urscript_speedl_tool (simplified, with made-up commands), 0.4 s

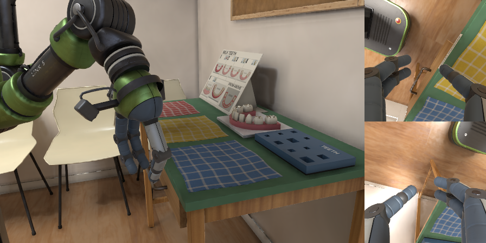R -65 201 405, 3 100 6, -64 -3 77, 27, tips 0 -22 145, 12 22 147, -12 22 146. L -211 244 999, 0 100 0, 80 0 60, 44, tips 0 31 145, 12 -30 146, -12 -30 147. Base. Camera 1147, -1 30 95, 100 4 0

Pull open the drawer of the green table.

right: speedl(in_tool([-0.152, 0.084, 0.061, -0.21, -0.42, 0.28]), a=5)
right: rq_move(202)
right: set_thumb([0.000, 0.000, 0.000])
right: set_index([0.000, 0.000, 0.000])
right: set_middle([0.000, 0.000, 0.000])
left: speedl(in_tool([0.000, 0.000, 0.000, 0.00, 0.00, 0.00]), a=5)
left: rq_move(166)
left: set_thumb([0.000, 0.000, 0.000])
left: set_index([0.000, 0.000, 0.000])
left: set_middle([0.000, 0.000, 0.000])
set_base([0.000, 0.000, 0.000])
